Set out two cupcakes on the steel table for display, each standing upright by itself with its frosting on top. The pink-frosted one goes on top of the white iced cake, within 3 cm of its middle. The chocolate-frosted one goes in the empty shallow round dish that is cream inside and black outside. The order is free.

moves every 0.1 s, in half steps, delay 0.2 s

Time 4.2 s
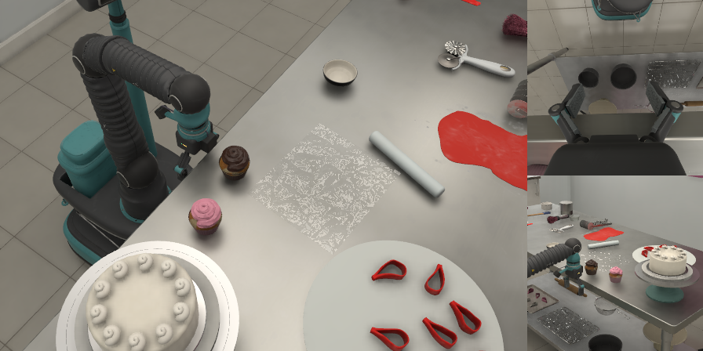C555 R469742427500600500556500583096e404717490

hold
R500496500
R500482500e500482500
R500466500e500464500
R500452500e500454500
R500446500e503456498
R500450500e502458499
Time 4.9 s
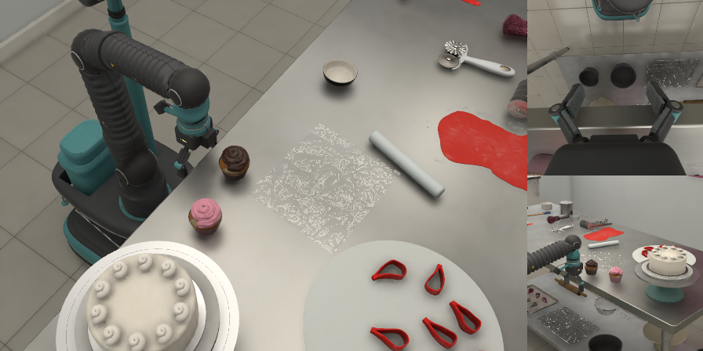C555 R469737427500600500556500583096e404714490

R500456500e500458500
R500458500e500458500
R500460500e500458500
R500462500e498458501
R500470500e497458502
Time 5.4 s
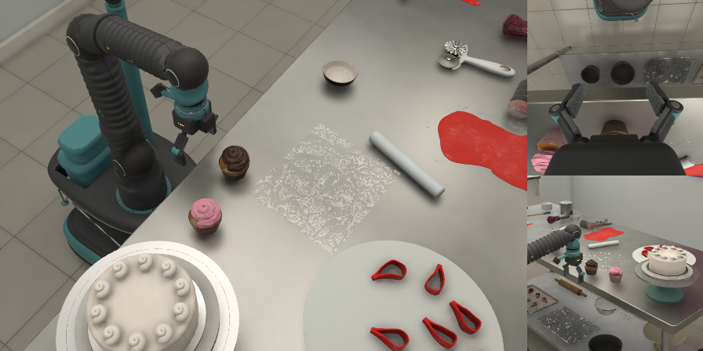C555 R469724427500600500556500583096e404702490

R500484500e497472502
hold
hold
hold
hold
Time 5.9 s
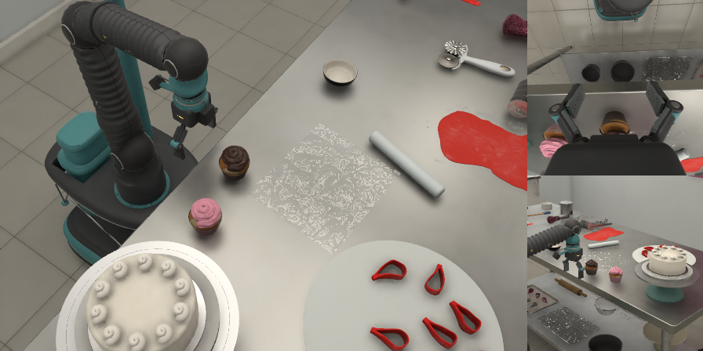C555 R469720427500600500556500583096e404695490

hold
R499488498491490501500
R501474497481476503500
R503462498469460508500
R507458496463450512500
R511454495456442517500
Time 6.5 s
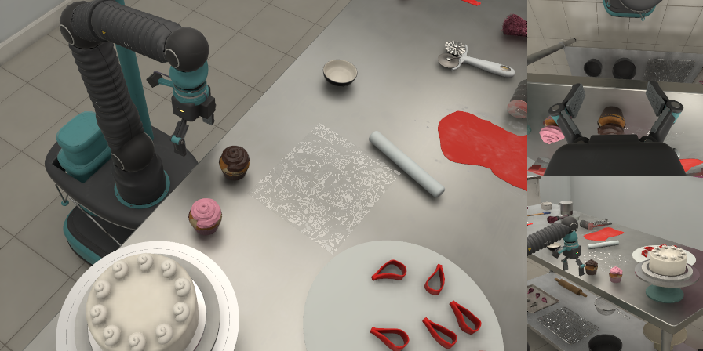C555 R469716427499600491546509588096e402695491

R513458494453438519500
R517464494455436522500
R519470492455436527500
R522474490455438529500
R522478490456440531500
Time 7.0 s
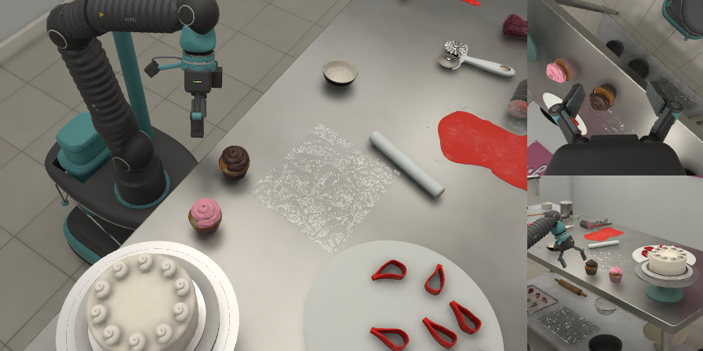C555 R472706425498588452491547588096e395696490

R524482489457440533500
R527486490456440536500
R526488488456442538500
R526492485454446539500
R525494484454446539500
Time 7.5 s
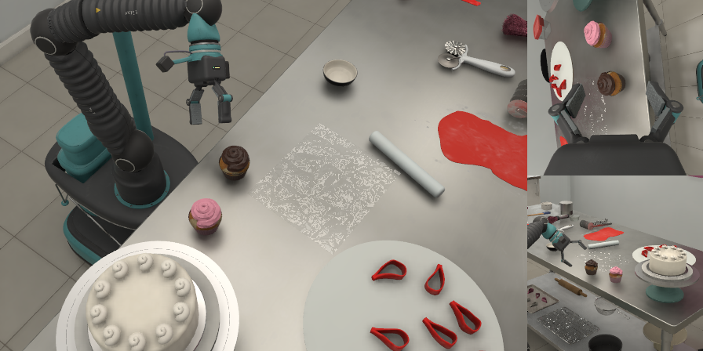C555 R479701423509563423435562544096e386698487

R527496483454448542500
R524498482452450543500
R526500481452450543500
R520500480454454539500
R517500479456460536500
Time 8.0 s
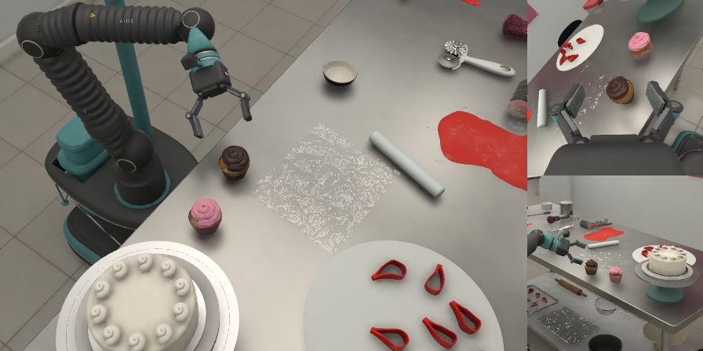C555 R486700418532533411408531478096e375701489

R512502482466468529500
R508502487475478521500
R503500493487488509500
R501500497495496503500
R500498500500500500500
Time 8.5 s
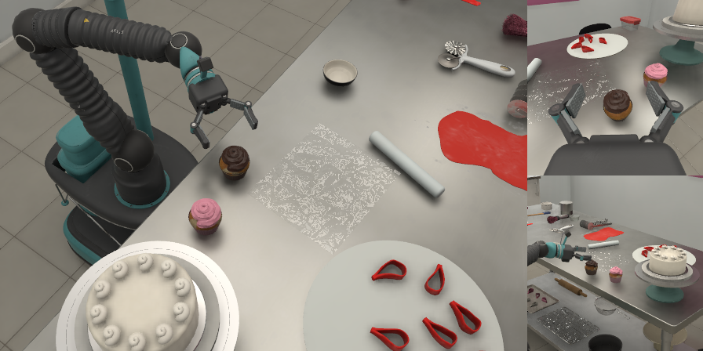C555 R490700414548518414413500451096e371704495

R500500500
hold
hold
R501522494
R502544492
R504564488
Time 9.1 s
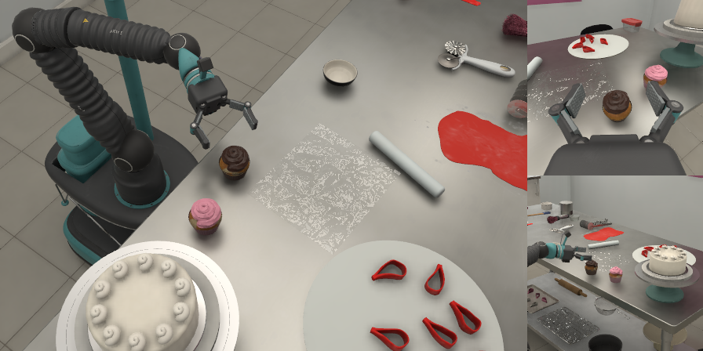C555 R489700414549518415413500451096e371704496

R505570485
R507560481
R506540484
R505520490
R504506495
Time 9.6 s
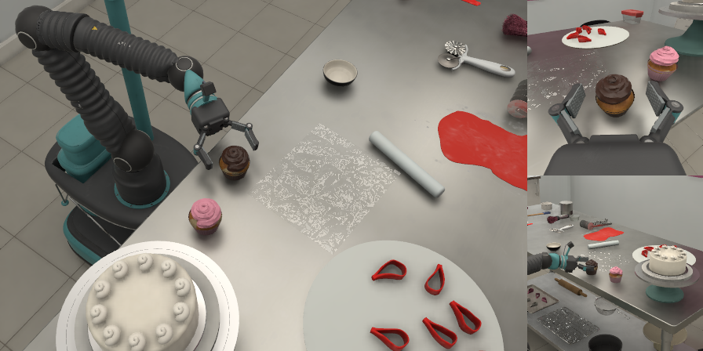C555 R491714410549518414413500451096e373703497

hold
R502500499
hold
R500500500500498500462
hold
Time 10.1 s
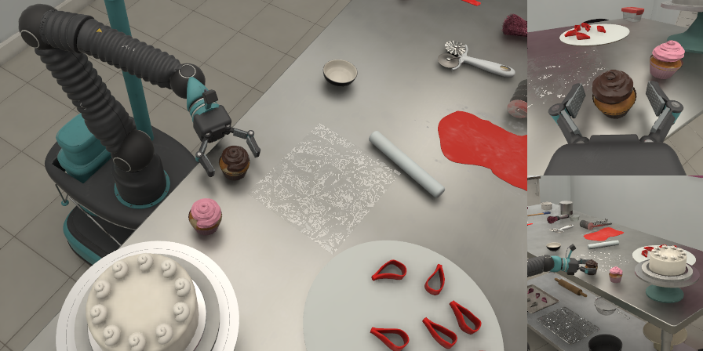C555 R491717409549518414413500451096e375703498

R499500498500500500500
hold
hold
hold
hold
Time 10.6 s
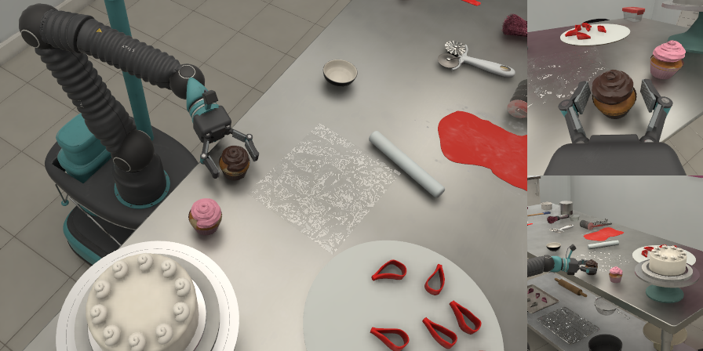C555 R491717409549518415413500450064e375703498

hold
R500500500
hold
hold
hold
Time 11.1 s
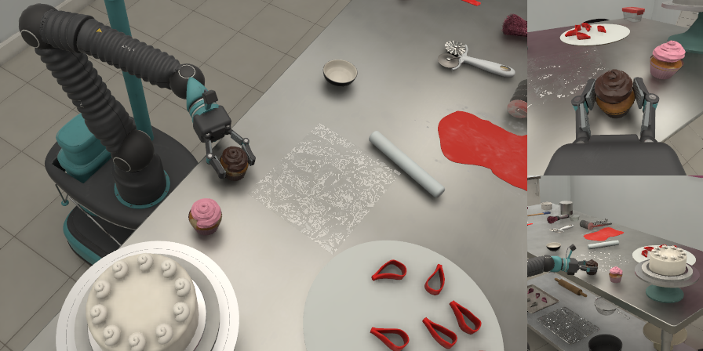C555 R491717409549518415413500450059e375703498

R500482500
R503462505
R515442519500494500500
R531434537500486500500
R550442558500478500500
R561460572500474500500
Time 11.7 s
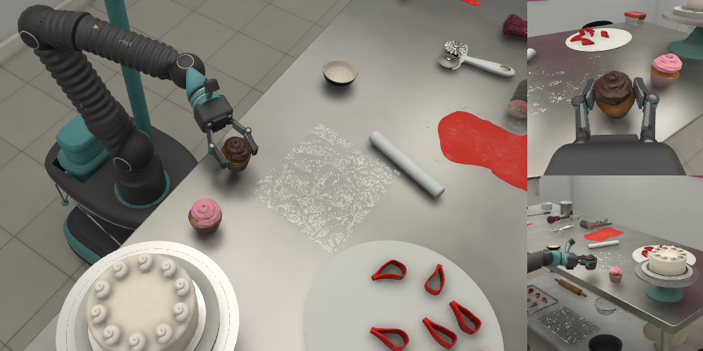C555 R493708411551518416415500448060e374703497

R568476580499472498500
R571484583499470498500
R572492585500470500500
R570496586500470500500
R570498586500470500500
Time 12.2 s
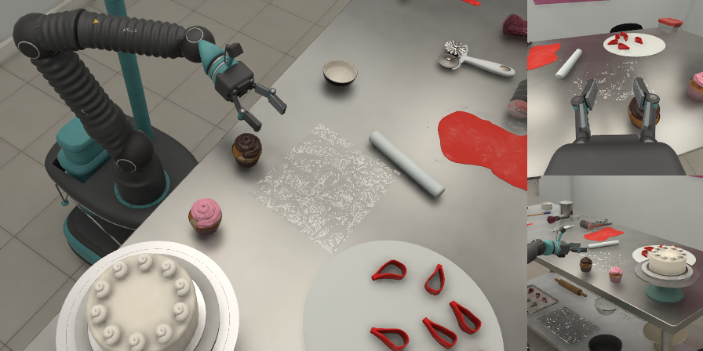C555 R510700431569518430429500430058e375701488

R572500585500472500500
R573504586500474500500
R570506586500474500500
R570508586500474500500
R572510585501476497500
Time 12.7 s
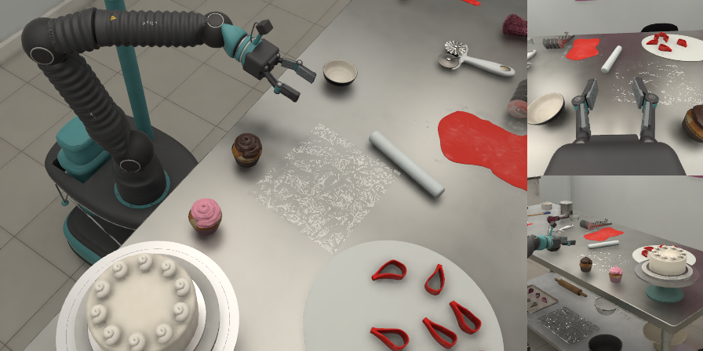C555 R528700453583519448447500415058e383698480

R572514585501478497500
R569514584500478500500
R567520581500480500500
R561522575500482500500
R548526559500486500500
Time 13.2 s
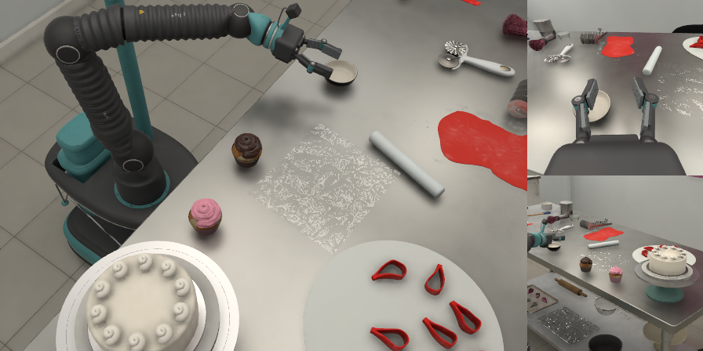C555 R546702475592518465465500407058e396695478

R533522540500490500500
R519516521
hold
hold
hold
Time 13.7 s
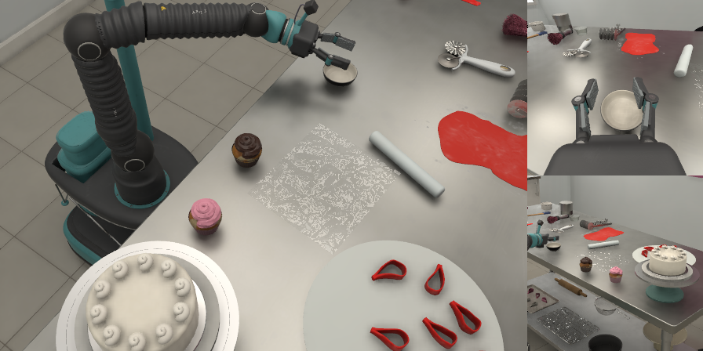C555 R556708486594519473472500404058e407694479

hold
R477494486500502500538
R452490470500506500500
R427486447501512497500
R419490431500516500500
R413490421500520500500
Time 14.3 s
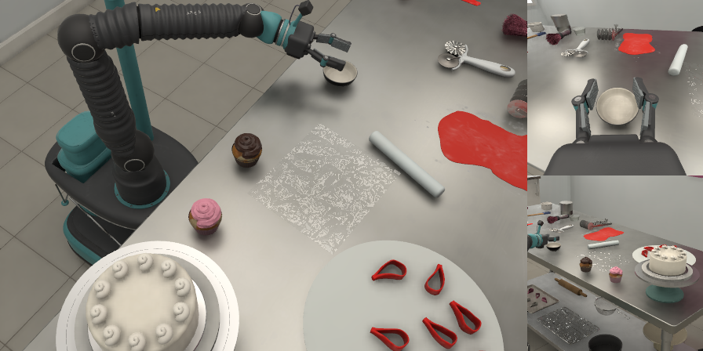C555 R551706483594518471471500404058e402694478

R413492418501522502500
R415492417501524502500
R415492417500526500500
R415494414500528500500
R414496413501530502500
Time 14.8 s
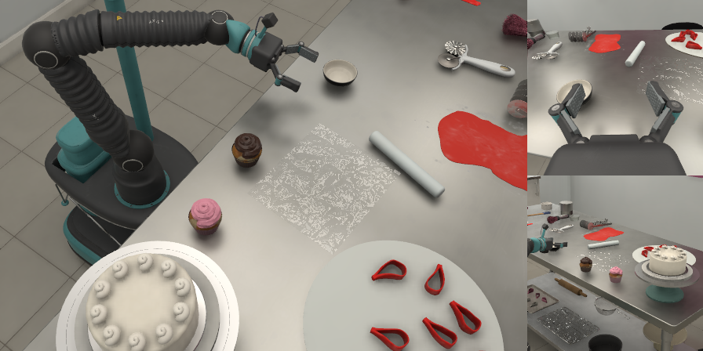C555 R529704464588518456456500410096e382699476

R417496413501532502500
R417496413498534501500
R418496410498534501500
R422498413500534500500
R438502426501530502500
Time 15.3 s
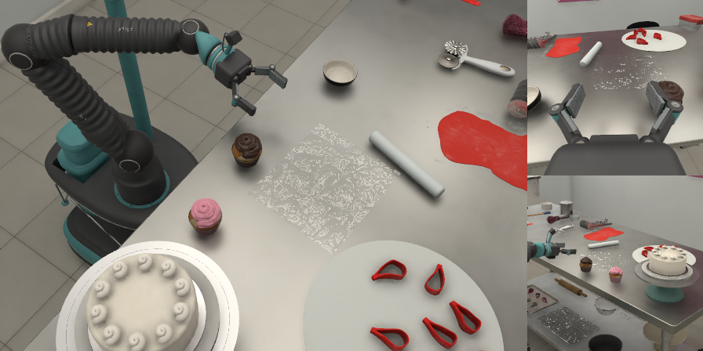C555 R507703442574518435434500425096e368704482

R456504443501524502500
R476504468500516500500
R491502487
hold
hold
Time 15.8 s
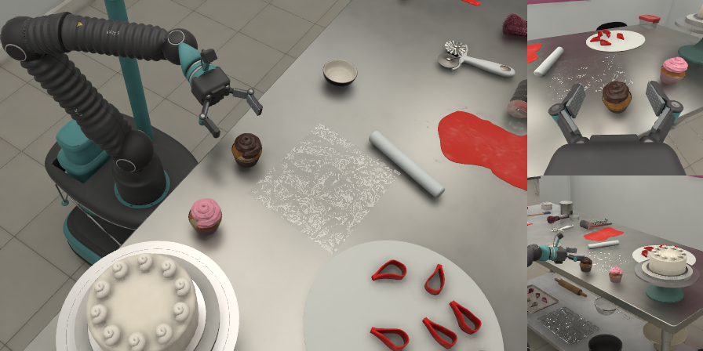C555 R493703425558518421419501441096e365706490

hold
R506518494
R510538486
R518554476
R520556472
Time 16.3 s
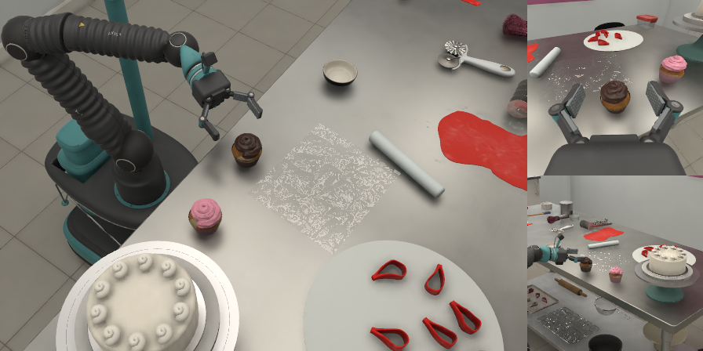C555 R493706424557518420419500442096e366706490

R520546475
R514530481
R510514489
R503506493
hold
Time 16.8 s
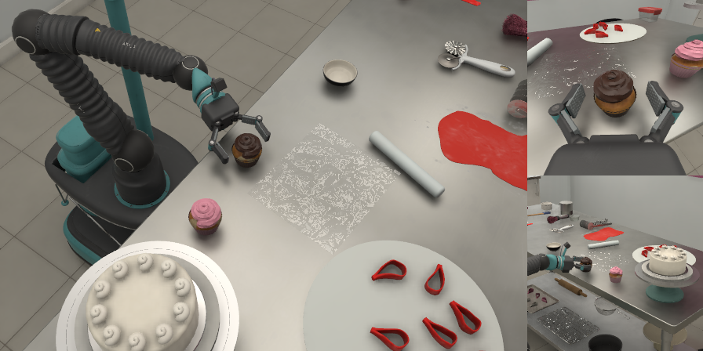C555 R498717418557518420419500442096e372703493

hold
hold
R502500499500500500462
hold
R500500500
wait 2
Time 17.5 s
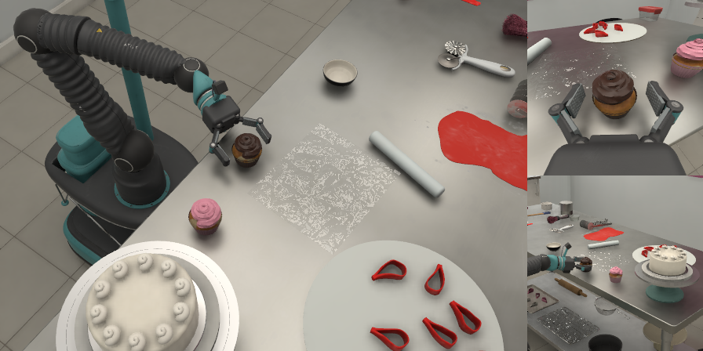C555 R498717418557518420419500442096e373703494

hold
hold
hold
hold
hold
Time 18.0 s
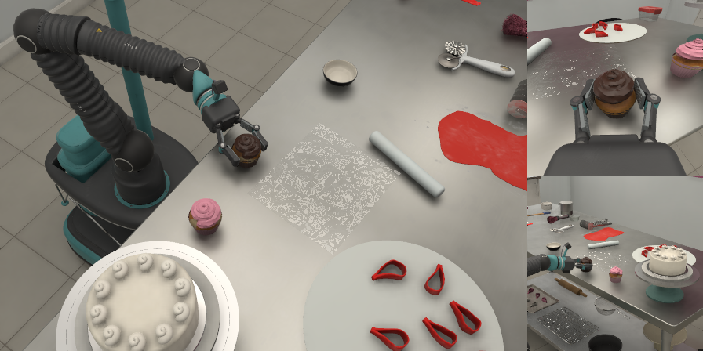C555 R498717418557518420419500442060e373703494

hold
hold
R503478501
R506456506500498500500
R521438525500490500500
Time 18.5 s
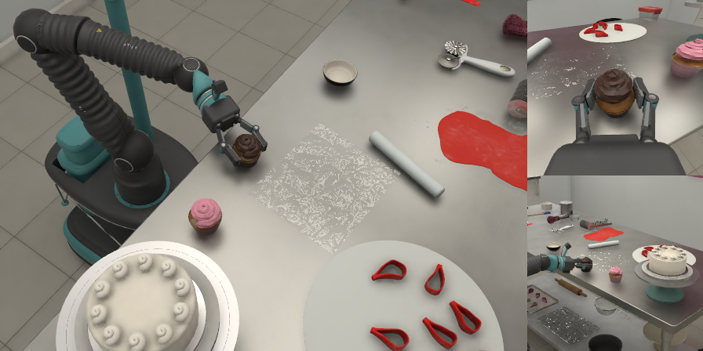C555 R498716418557518420419500442059e373703493

R539434546500482500500
R558444567500476500500
R571464580500472500500
R576480587500470500500
R578488590500470500500
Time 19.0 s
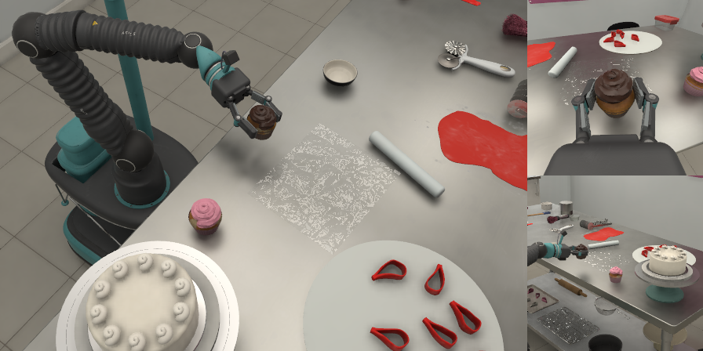C555 R508702429567518428427500431059e374702489

R578494590499470498500
R581500591499470498500
R578504590500472500500
R578506590500474500500
R578510590500474500500
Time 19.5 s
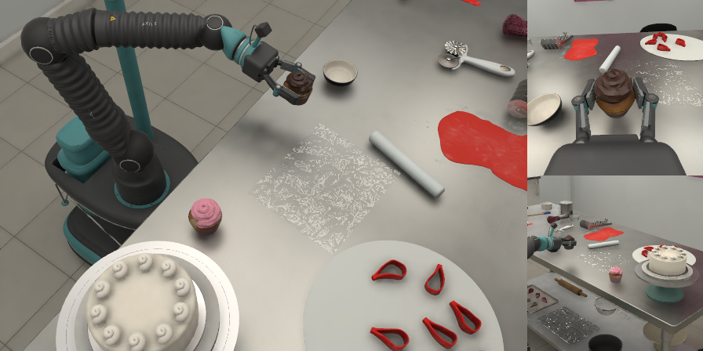C555 R528700452583518448447500415059e382699480

R578514590500476500500
R576518587500478500500
R571522583502480499500
R557526566501484497500
R539526546499488498500
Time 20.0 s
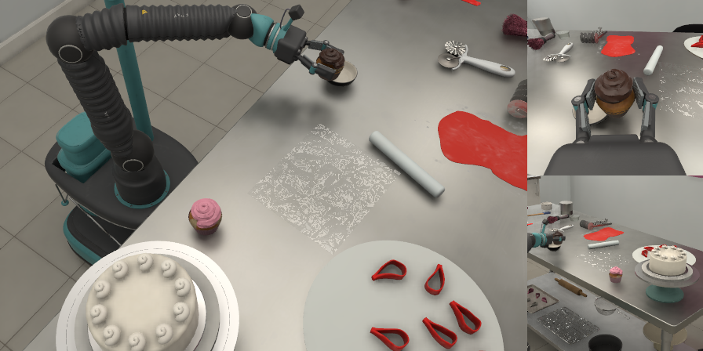C555 R548704475592519465464500407059e398695478

R520516523
R505506508
hold
hold
hold
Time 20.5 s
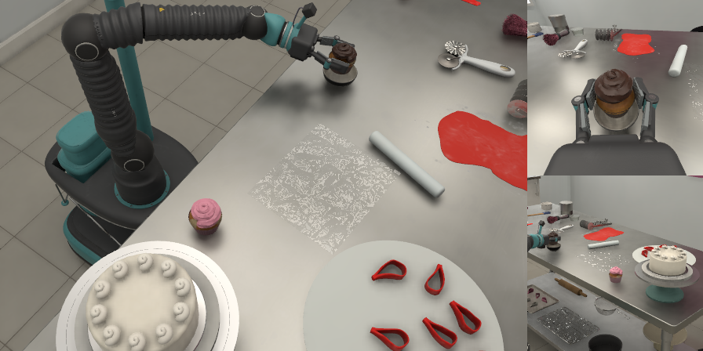C555 R555708483594518471471500404059e406694479

R502512499
R503524498
R503530498
R502526499
R499520498
R499516498
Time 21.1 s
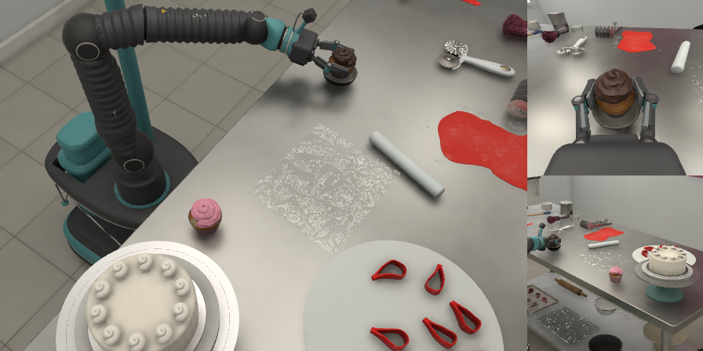C555 R555712483594518471471500404059e407694479

hold
hold
R500500500
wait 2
R500500500500500500520
hold
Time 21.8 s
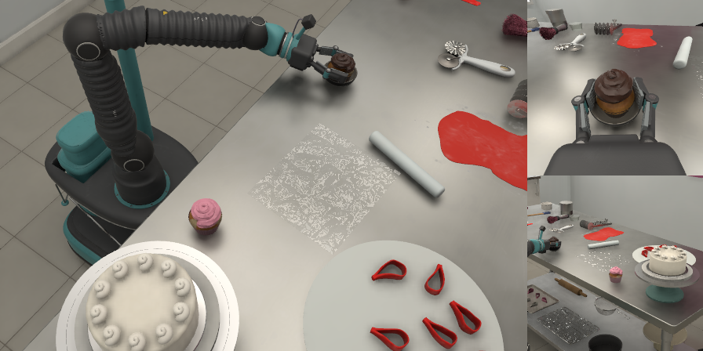C555 R555715483594518471471500404059e407694479

hold
hold
R500500500
hold
hold
hold
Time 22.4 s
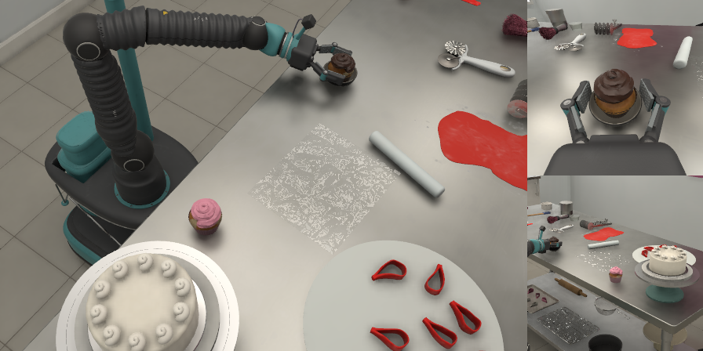C555 R555715483594518471471500404079e407694479

R472494509500500500518
R442486514
R413478506500498500500
R402478490
R401476462501506502500
R412480435501516502500
R423484414500524500500
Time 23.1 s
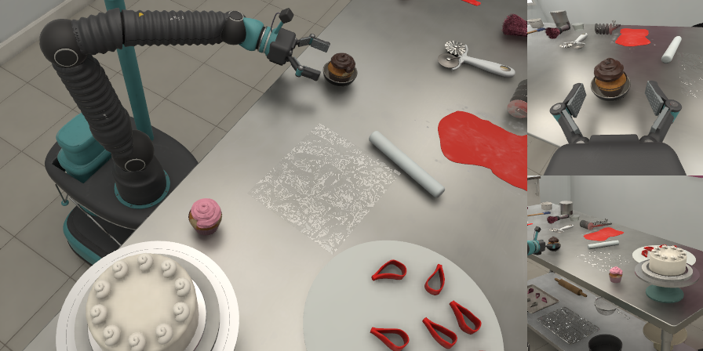C555 R537711483594518472471500404096e387697473

R428486404500526500500
R433488398501530502500
R437488396501532502500
R440488396500534500500
R437486396500536500500
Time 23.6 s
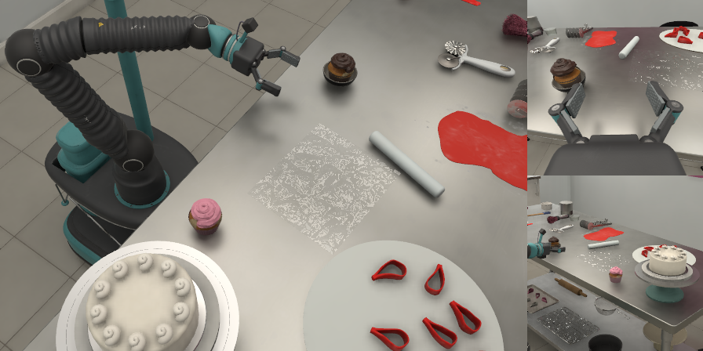C555 R519707462588518455454500411096e373702474

R437488396500538500500
R437488396500538500500
R438488394500538500500
R437486396500538500500
R437488396498538501500
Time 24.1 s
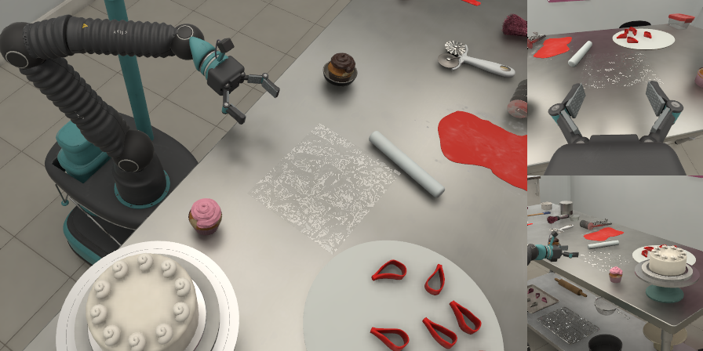C555 R503704436570518431430500429096e367705485

R436488394498538501500
R437490393500536500500
R440492393500536500500
R446498392500534500500
R450504394500532500500
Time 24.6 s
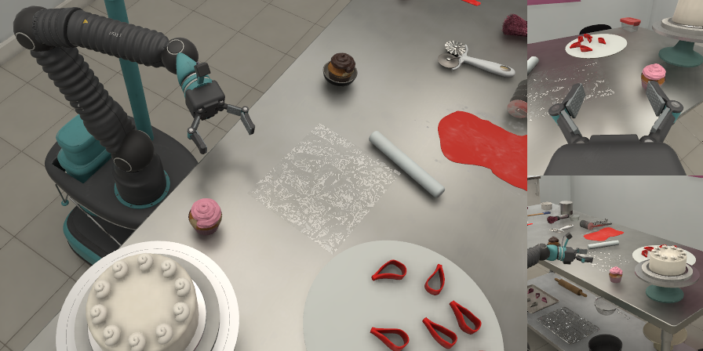C555 R486701409546518413411500454096e373704499

R465510410500524500500
R481514431498516501500
R492510462498510501500
R497504485
hold
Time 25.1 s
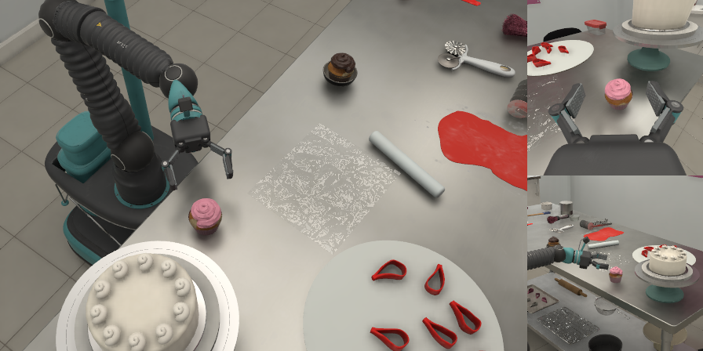C555 R476703386525519405403500474096e387699502

hold
hold
R502518492
R505538482
R508554471
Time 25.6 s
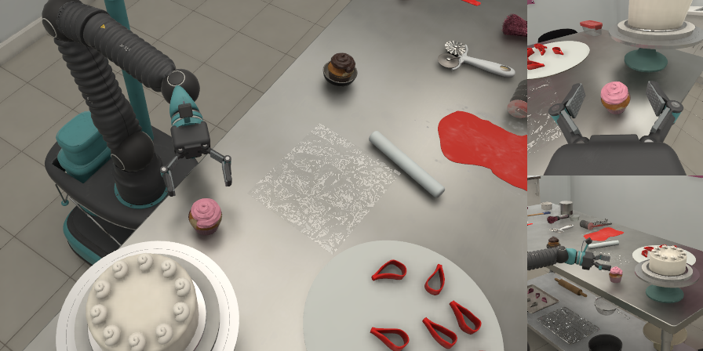C555 R476703384523518404403500476096e389699502

R507556467
R506548470
R505530478
R503516486
R502506492
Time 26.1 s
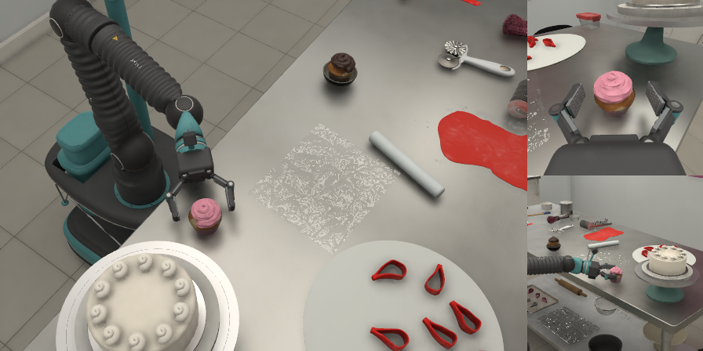C555 R477716377523518404403500476096e394697499

hold
hold
R500498500500500500462
hold
hold
hold
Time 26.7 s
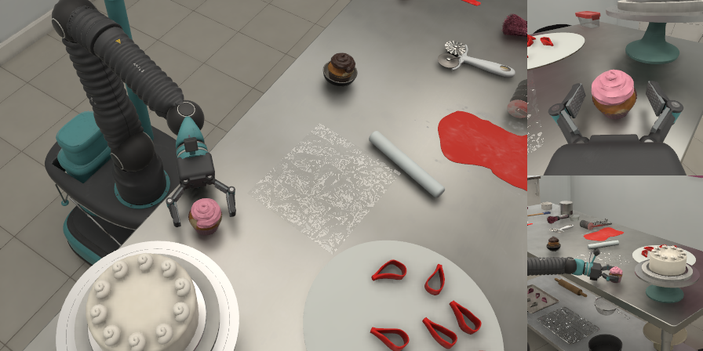C555 R478717375523518404403500477096e396697498

hold
hold
hold
hold
hold
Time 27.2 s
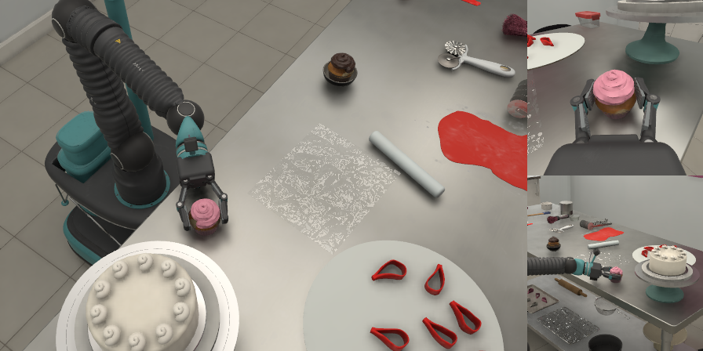C555 R478717375523518404403500477060e396697498

hold
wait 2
R500480500
R502458499
R498428497
R498406494
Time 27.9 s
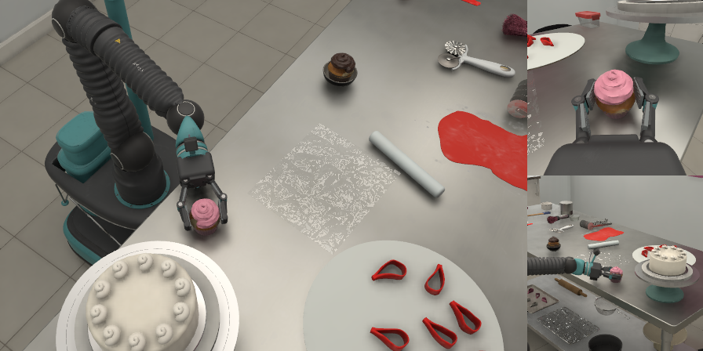C555 R478716375523518404403500477058e396697498

R495392489500502500500
R496390483500504500500
R494390476500504500500
R489392469500506500500
R487396458500508500500
